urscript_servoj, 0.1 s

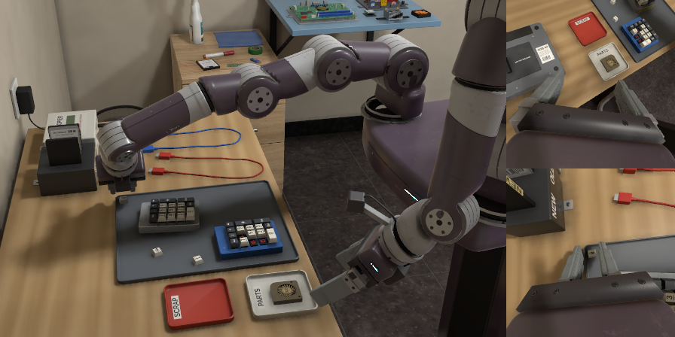R joints -2 81 9 20 142 -77 107, 637 -300 49, -3 -60 -80, -100 6 -1, 31. L joints 35 11 27 132 90 42 12, 367 219 138, 49 -47 -73, -72 -70 -3, 94. Torso joints 658. Base. Camera 716 924 791, -25 -82 -51, -95 30 0
servoj([-0.0409, 1.4200, 0.1535, 0.3517, 2.4750, -1.3389, 1.8703]) # right
rq_move(171) # right
servoj([0.6054, 0.1855, 0.4699, 2.3035, 1.5771, 0.7313, 0.2168]) # left
rq_move(0) # left
set_torso([0.658])
set_base([0.000, 0.000, 0.0000])

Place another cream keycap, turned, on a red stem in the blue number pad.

servoj([-0.0343, 1.4724, 0.1037, 0.3252, 2.4822, -1.3483, 1.8493]) # right
servoj([0.6054, 0.1871, 0.4699, 2.3025, 1.5764, 0.7315, 0.2172]) # left
set_base([0.000, 0.000, -0.0002])
